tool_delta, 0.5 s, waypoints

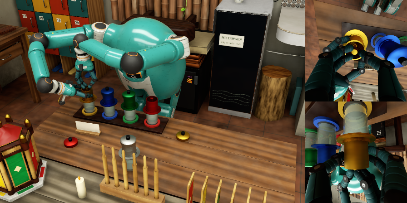R -350 835 1387, 64 52 57, -67 1 74, 48, tips 0 -33 145, 12 33 146, -12 32 146. L -343 793 1390, -1 100 0, 97 1 -24, 11, tips 0 15 144, 12 -14 146, -12 -14 146. Base. Camera 1723, -1 54 84, 100 2 0

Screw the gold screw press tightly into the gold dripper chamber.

R501500500499501500486t500530489i500476493m500474492 L503498500500499380504t500502501i500498500m500498501 B500500500
